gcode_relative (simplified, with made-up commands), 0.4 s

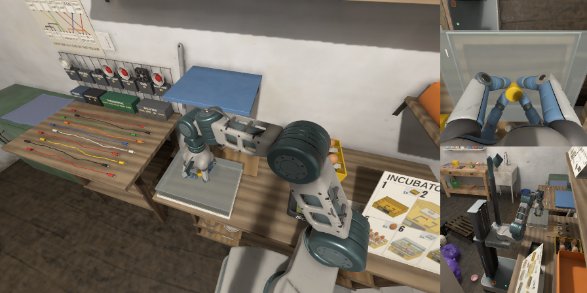R 349 378 965, -1 0 -100, 70 71 0, 27, tips 0 -21 156, 22 0 155, 0 25 156, -24 0 156. Base. Head 18 48. Camera 15 188 1547, 64 21 -74, 31 -95 0

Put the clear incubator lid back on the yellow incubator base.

G91 G1 X37.8 Y-79.5 Z42.8 A0.2 B-0.1 C-0.1 S12.1
